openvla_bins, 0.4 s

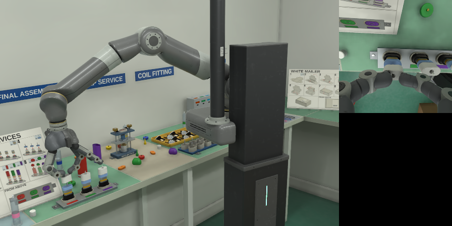R -373 221 1308, 7 95 29, 73 -25 64, 10, tips 0 -17 158, 30 125 157, 0 16 160, -30 125 157. Base. Camera 1434, -3 -97 -24

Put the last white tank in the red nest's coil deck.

128 133 129 128 128 128 17 128 128 128 128 128 128 128 128 128 128 128 128 128 128 128
